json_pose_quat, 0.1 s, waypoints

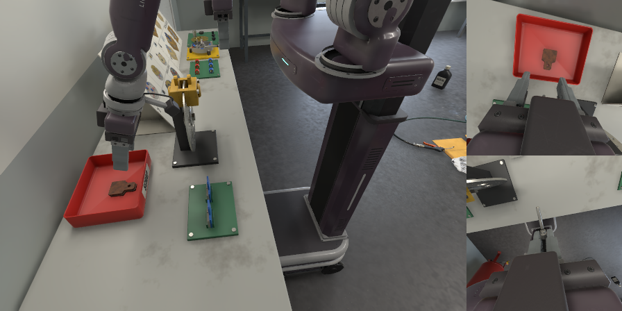R 284 -110 1062, 0 0 -100, -1 -100 0, 12. L 540 211 950, 33 0 -94, 0 -100 0, 56. Base. Camera 330 632 1303, -5 -73 -68, -99 11 -4
{"right": {"position": [0.284, -0.110, 1.062], "rotation": [0.001, -1.000, 0.007, 0.001], "gripper": 0.012}, "left": {"position": [0.540, 0.211, 0.950], "rotation": [0.002, -0.986, 0.000, -0.166], "gripper": 0.056}, "base": [0.000, 0.000, 0.000]}

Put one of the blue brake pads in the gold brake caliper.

{"right": {"gripper": 0.000}, "left": {"position": [0.463, 0.227, 0.946], "rotation": [0.001, -0.996, -0.001, -0.088]}, "base": [0.001, 0.000, 0.000]}
